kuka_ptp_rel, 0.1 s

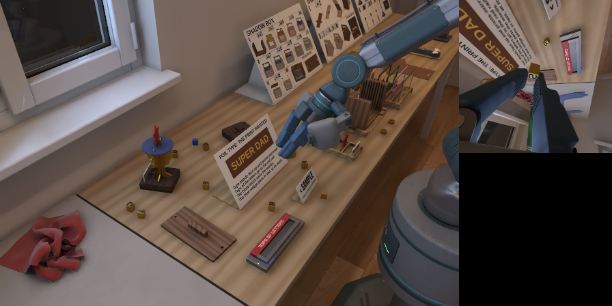R joints -1 -4 134 27 21 -47, 483 47 190, 51 17 -84, -40 91 -6, 15. Torso joints 34. Base. Camera 472 855 785, 15 -79 -60, -98 -18 -1

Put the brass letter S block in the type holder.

PTP_REL {A1 -0.01, A2 1.40, A3 0.16, A4 5.72, A5 2.15, A6 -9.77}
GRIP(0.0)
